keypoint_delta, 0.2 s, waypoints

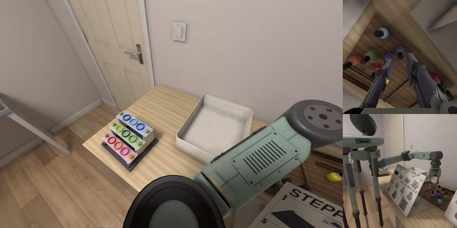R 633 418 8, 0 100 0, -97 0 -24, 31. Base. Camera 1348, 0 73 69, 100 0 0

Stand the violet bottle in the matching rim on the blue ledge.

R500514498 B500500500
